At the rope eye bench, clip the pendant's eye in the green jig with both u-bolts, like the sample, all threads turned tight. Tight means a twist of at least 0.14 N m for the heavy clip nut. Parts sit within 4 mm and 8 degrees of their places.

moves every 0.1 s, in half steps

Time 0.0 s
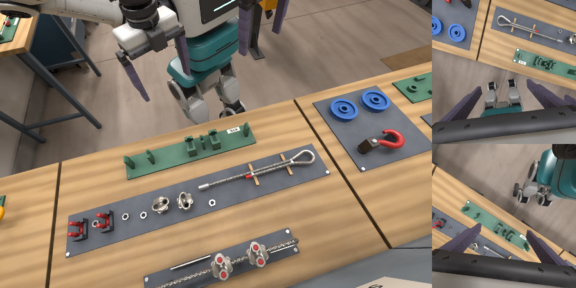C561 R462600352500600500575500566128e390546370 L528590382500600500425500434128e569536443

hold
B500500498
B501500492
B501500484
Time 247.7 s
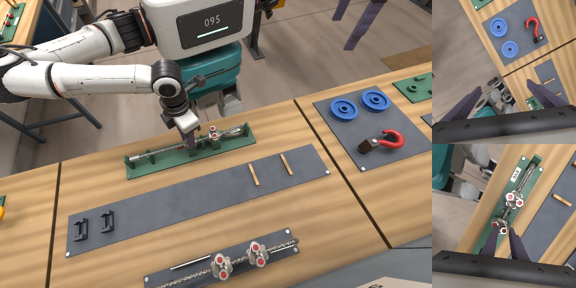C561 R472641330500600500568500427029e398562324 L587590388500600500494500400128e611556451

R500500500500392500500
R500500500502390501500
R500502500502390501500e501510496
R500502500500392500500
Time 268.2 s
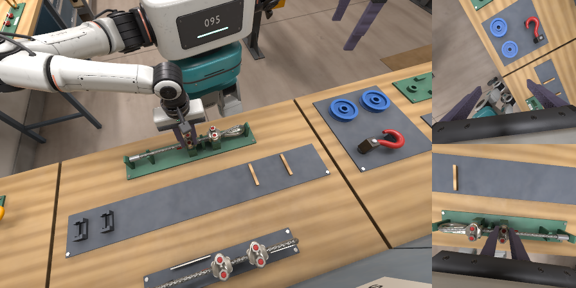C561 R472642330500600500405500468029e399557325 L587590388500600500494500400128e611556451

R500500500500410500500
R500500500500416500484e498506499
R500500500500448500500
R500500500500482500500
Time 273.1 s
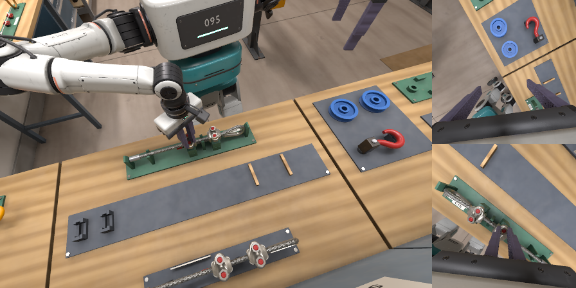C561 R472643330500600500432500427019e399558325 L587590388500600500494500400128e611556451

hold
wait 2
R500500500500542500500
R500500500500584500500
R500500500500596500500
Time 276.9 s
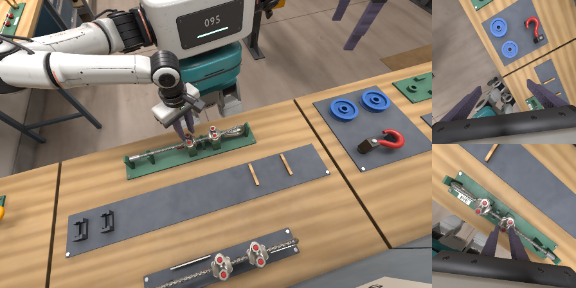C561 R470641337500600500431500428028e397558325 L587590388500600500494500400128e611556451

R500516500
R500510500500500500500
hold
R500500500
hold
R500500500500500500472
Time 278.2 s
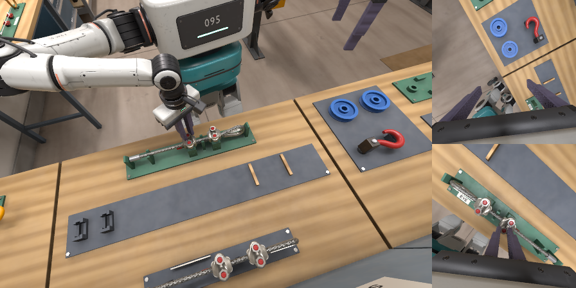C561 R470642337500600500431500428019e398559325 L587590388500600500494500400128e611556451

R498500499500540500500e502490504
R498500499500572500500
R500500500500554500500
hold
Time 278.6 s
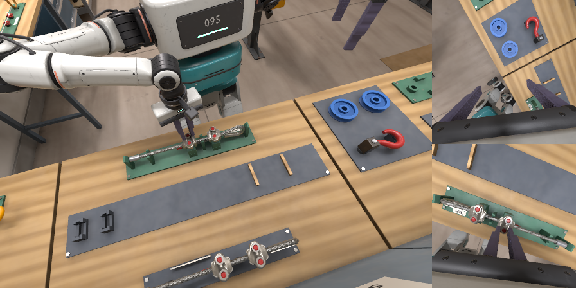C561 R470642337500600500411500454021e398558325 L588590388500600500494500400128e611556451

hold
hold
R498500499500502500510
hold
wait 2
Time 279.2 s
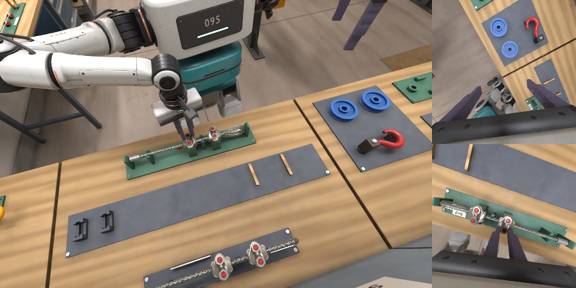C561 R470642337500600500410500455021e398557326 L588590388500600500494500400128e611556451

hold
hold
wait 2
R500474500
R500442500
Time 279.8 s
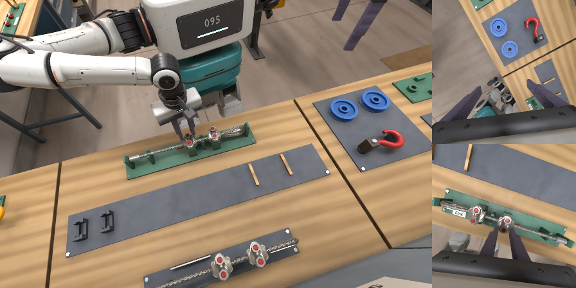C561 R470642337500600500410500456031e397557326 L587590388500600500494500400128e611556451

R502418501
R504408501500500500529e497460521
R523420498
R541444498
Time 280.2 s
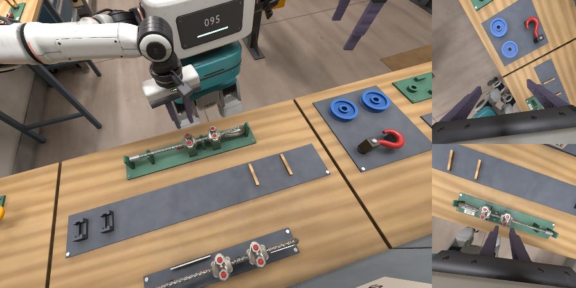C561 R471623337501600500410501456031e397549330 L587590388500600500494500400128e611556451

R548472499
R544494498
R530506499
R514508499500500500500
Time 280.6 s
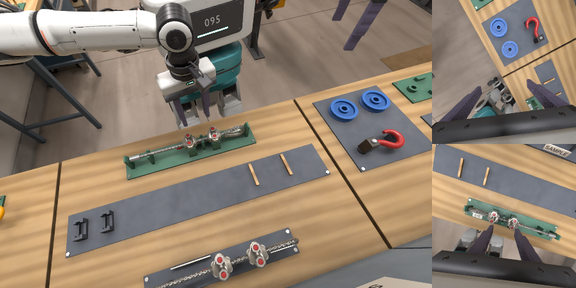C561 R481619337500600500410500456060e407545328 L588590388500600500494500400128e611556451

R506510500
R501510498
R500506500
hold
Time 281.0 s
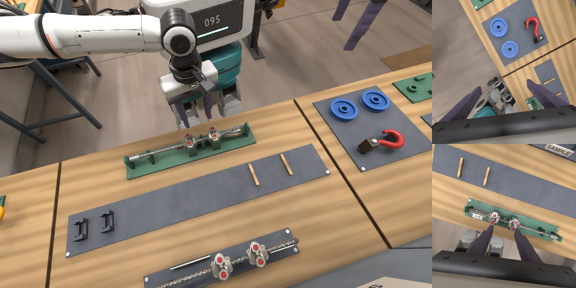C561 R482620336500600500410500456060e408546327 L587590388500600500494500400128e611556451

hold
hold
hold
hold
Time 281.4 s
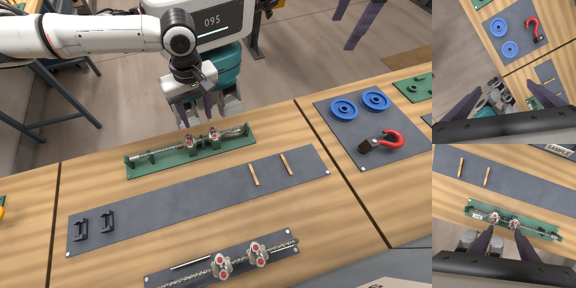C561 R482620336500600500410500456060e408546327 L587590388500600500494500400128e611556451

hold
hold
hold
hold
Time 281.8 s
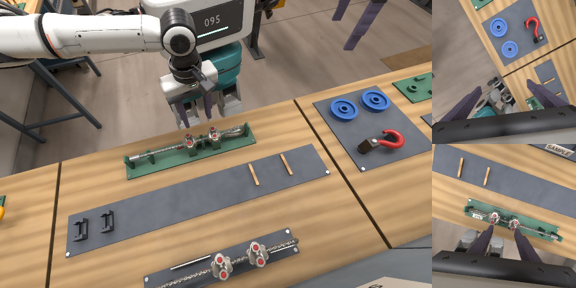C561 R482620336500600500410500456060e408546327 L587590388500600500494500400128e611556451

done
